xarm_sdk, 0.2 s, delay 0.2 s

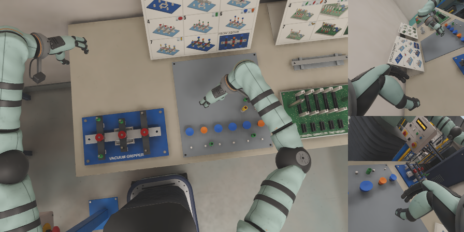R 500 -290 94, 0 0 -100, -24 97 0, 25, tips 13 21 104, 20 58 106, 6 58 105. L 662 122 296, 0 0 -100, -49 87 0, 50, tips 13 -8 105, 20 -71 106, 5 -71 106. Base. Camera 308 -125 1042, 17 -2 -99, -15 -99 0
right.set_servo_cartesian([500.2, -289.9, 94.3, 179.8, 0.0, -166.0])
right.set_gripper_position(265)
right.move_thumb(12.8, 20.7, 104.5)
right.move_index(19.6, 58.4, 105.5)
right.move_middle(5.7, 58.5, 105.3)
left.set_servo_cartesian([661.9, 121.8, 296.0, -179.9, 0.2, -150.7])
left.set_gripper_position(527)
left.move_thumb(12.6, -8.1, 104.6)
left.move_index(20.3, -70.6, 105.5)
left.move_middle(5.4, -70.7, 105.6)
base.move(0.0, 0.0, 0.0)

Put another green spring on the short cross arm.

right.set_servo_cartesian([503.9, -388.8, 84.8, 180.1, -0.2, -174.9])
right.set_gripper_position(267)
right.move_thumb(12.9, 21.1, 104.5)
right.move_index(19.6, 58.1, 105.5)
right.move_middle(5.6, 58.6, 105.3)
left.set_servo_cartesian([661.9, 121.6, 296.0, -180.0, 0.2, -150.7])
left.move_thumb(12.7, -7.8, 104.6)
left.move_index(20.3, -71.2, 105.5)
left.move_middle(5.4, -71.2, 105.7)
